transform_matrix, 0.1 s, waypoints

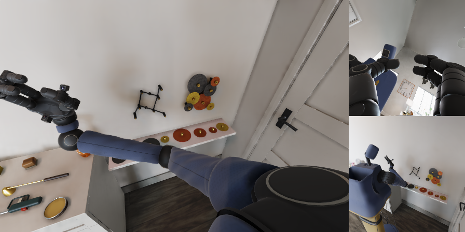R 526 99 756, -67 -12 74, 33 84 43, 31, tips 0 -28 158, 15 26 160, -15 26 160. Base. Head -30 38. Camera 133 -45 885, 68 -39 -61, -50 -87 0
matrix: 0.670 0.327 -0.667 0.526 -0.526 0.843 -0.115 0.099 0.524 0.428 0.736 0.756; gripper: 0.031; thumb: 0.000 -0.028 0.158; index: 0.015 0.026 0.160; middle: -0.015 0.026 0.160
base: 0.000 0.000 0.000
head: -0.519 0.658

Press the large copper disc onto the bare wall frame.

matrix: 0.732 0.386 -0.561 0.542 -0.548 0.823 -0.150 0.080 0.404 0.418 0.814 0.736; gripper: 0.030; thumb: 0.000 -0.027 0.158; index: 0.015 0.026 0.161; middle: -0.015 0.026 0.161
base: 0.000 0.001 0.001
head: -0.516 0.658
